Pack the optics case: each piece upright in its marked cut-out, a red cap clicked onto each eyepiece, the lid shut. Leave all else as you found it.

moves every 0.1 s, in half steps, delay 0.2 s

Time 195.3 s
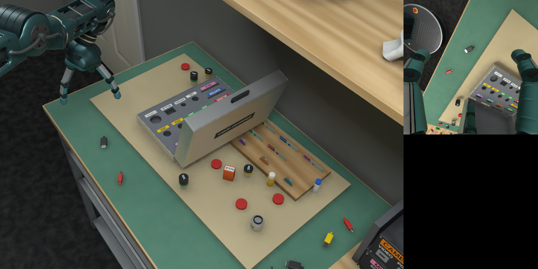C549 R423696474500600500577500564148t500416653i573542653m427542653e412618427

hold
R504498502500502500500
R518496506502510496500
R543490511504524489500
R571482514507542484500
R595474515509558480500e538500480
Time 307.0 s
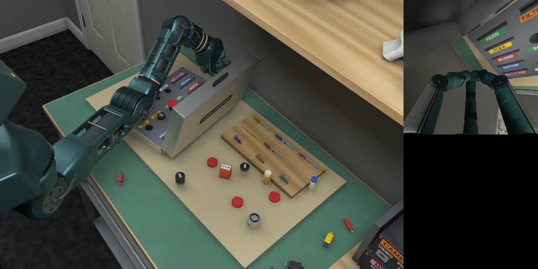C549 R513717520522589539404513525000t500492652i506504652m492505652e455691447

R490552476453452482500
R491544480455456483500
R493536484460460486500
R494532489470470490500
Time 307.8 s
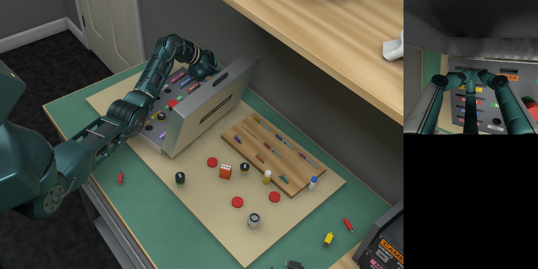C549 R510734512528596505410528466000t500492652i506504652m492505652e451701446

hold
R501504499501500501500
R503506497503500503500
R501510496504500504500
R501510496504500504500
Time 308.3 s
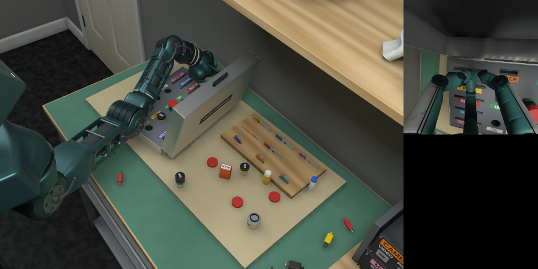C549 R511734512527596506410527466000t500492652i506504652m492505652e451701446

R500512497
R500512500
R497514497
R494514494
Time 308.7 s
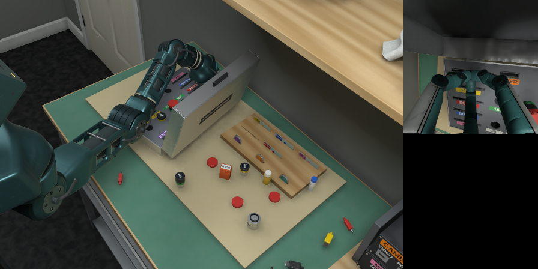C549 R511737512525596508409526467000t500492652i506504652m492505652e452704445

R494512494
R499510499
R501508501
hold
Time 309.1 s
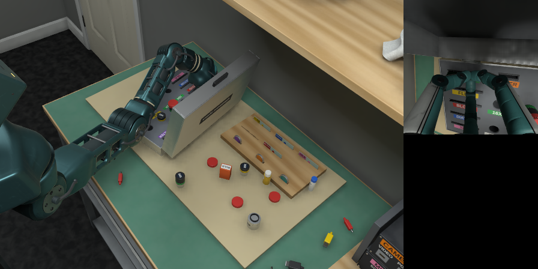C549 R510739511525596508409526467000t500492652i506504652m492505652e451706444

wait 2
Rt500506496i491495494m510494494
Rt500501498i497498497m504497497
Rt500496500i504502500m498501500
Rt500494501i506503501m496502501
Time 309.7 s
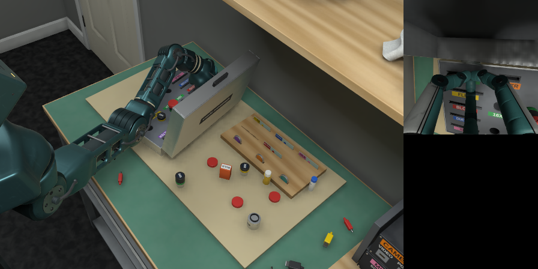C549 R510740511525596508409526467000t500492652i506504652m492505652e451706444

Rt500494501i506504501m496502500
Rt500495501i505503501m496502500
Rt500499500i502501500
Rm499500500
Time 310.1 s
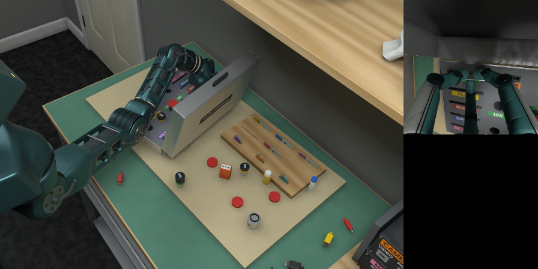C549 R510740511525596508409526467012t500485653i512507652m488507652e451706444

R500488500501502501500
R499468501504504501500t500501500
R497444509510514501500i499500500
R492428517518528504500
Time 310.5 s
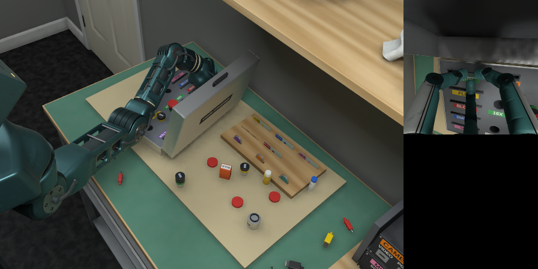C549 R510737511525597509409526468013t500485652i513508652m487507652e452705444

R493408524527540507500
R497388525537546511500
R513374518544548515500
R533376507550546521500
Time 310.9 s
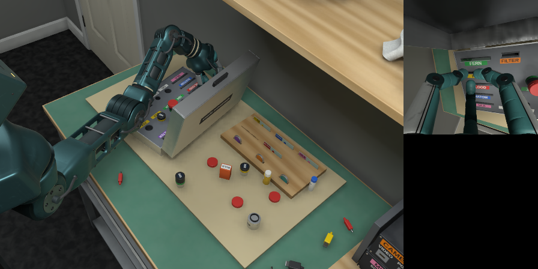C549 R509719516524595520403525497012t500486653i512507652m487507652e452692448

R551386494554542525500
R562400485557538528500
R568418477555536529500
R572434473554536531500
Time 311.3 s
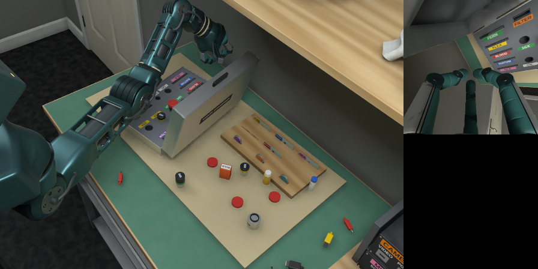C549 R518695517519586548405503532012t500486653i512507652m487507652e460678445

R570454468551538534500
R568468463548540539500
R563482459546540542500
R558494453541542544500
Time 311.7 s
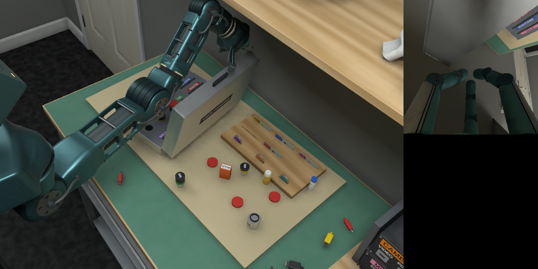C549 R532684511517568572421466551012t500486653i512507652m487507652e472675437

R551506452536542546500
R546512450533542549500
R543514450530544549500
R541520450527544552500
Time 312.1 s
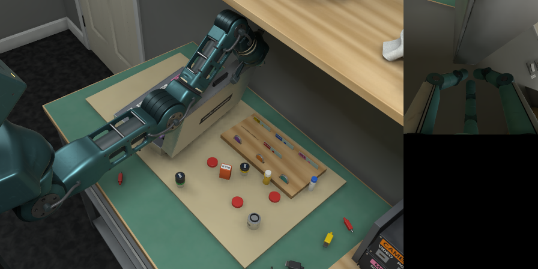C549 R543684502521552583454431556012t500486653i512507652m487507652e481677428

R536524452526544554500
R534528452524544552500
R531532455523546551500
R528536457522546552500
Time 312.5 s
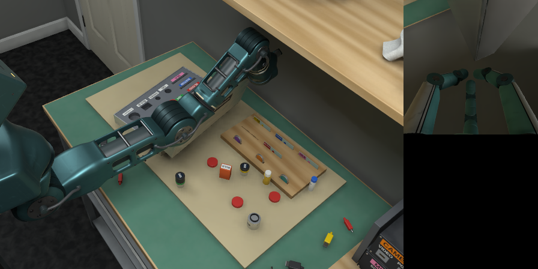C549 R551688492529546584501412548012t500486653i512507652m487507652e487680420

R525538463522548552500
R524540464520550551500
R520544466517550551500
R515546467516550549500
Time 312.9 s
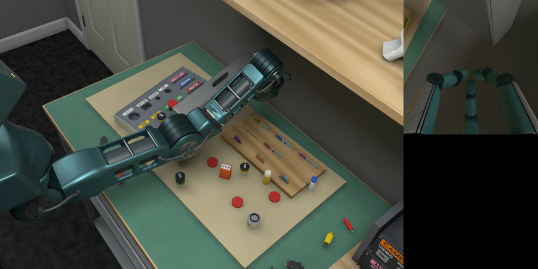C549 R557696484541546579546415526012t500486653i512507652m487507652e490685414

R511546469513552549500
R510546470512554548500
R507546470509554548500
R505548472509556548500
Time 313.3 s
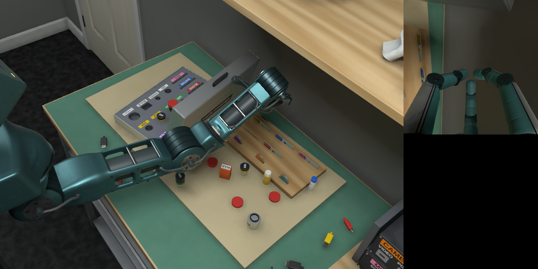C549 R559705477550555567576436495012t500486653i512507652m487507652e491691410

R504548473507556547500
R503548475507556547500
R501546476506556545500
R501546476505558547500
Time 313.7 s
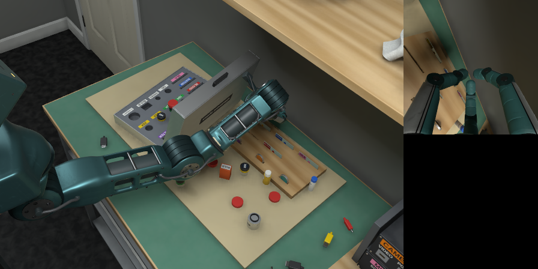C549 R560716471553569549584465460012t500486653i512507652m487507652e491696409

R501546476505558547500
R501544476503558545500
R500544477503558545500
R500542480503558545500
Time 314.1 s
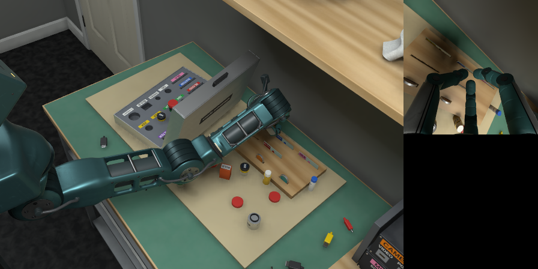C549 R560726465544584532568492427012t500486653i512507652m487507652e491697408

R500540483503556542500
R501536484503552537500
R500532489502544530500
R500530492502530521500
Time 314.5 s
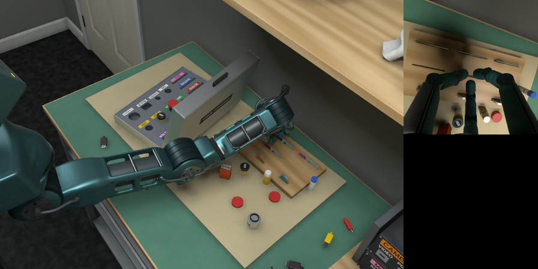C549 R560734461527594519534509406012t500486653i512507652m487507652e492695407

R499524496501516510500
hold
R500504500500502500500
hold
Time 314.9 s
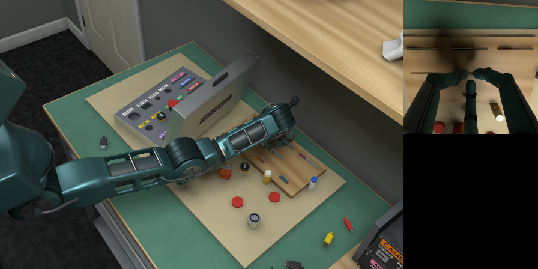C549 R560739460520597516518513403012t500486653i512507652m487507652e492695406

hold
hold
R500504503
R499510504
R497514503500498500500
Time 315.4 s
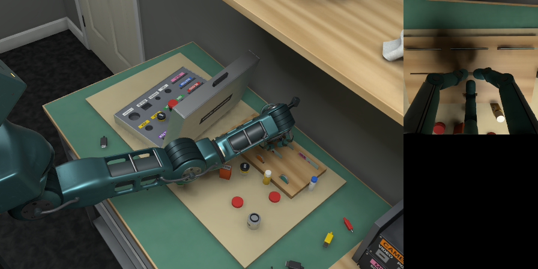C549 R560739460520597516518513402012t500486653i512507652m487507652e492695407

R497518500
R500518500
R501518499
R500516500
